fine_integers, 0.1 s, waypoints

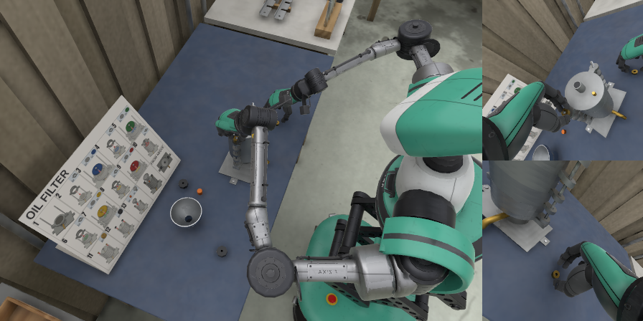R 500 -248 813, 0 0 -100, 99 16 0, 28, tips 15 25 124, 24 68 125, 6 69 125, -10 40 66, -22 39 59. L 554 -5 989, 1 3 -100, -87 50 1, 9, tips 13 -33 125, 24 -57 125, 6 -58 125, -10 -43 56, -22 -42 51. Base. Camera 320 528 1810, 20 -48 -85, -93 -38 -1
49994,-24778,81261,-20313,-23878,-10,2846,1483,2513,12433,2371,6846,12516,630,6873,12541,-1015,4038,6599,-2166,3947,5945,55379,-470,98914,-15631,27029,323,932,1349,-3308,12474,2383,-5652,12531,598,-5829,12499,-996,-4300,5599,-2202,-4212,5079,0,0,0

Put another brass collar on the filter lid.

49951,-24778,79958,-20402,-23725,11,2746,1492,2570,12475,2373,6842,12517,630,6831,12495,-1024,4065,6523,-2145,3956,5943,55356,-479,98447,-15638,27021,324,0,1406,-4114,12269,2296,-5294,12416,586,-5412,12313,-1007,-4324,5594,-2166,-4214,5069,4,28,5
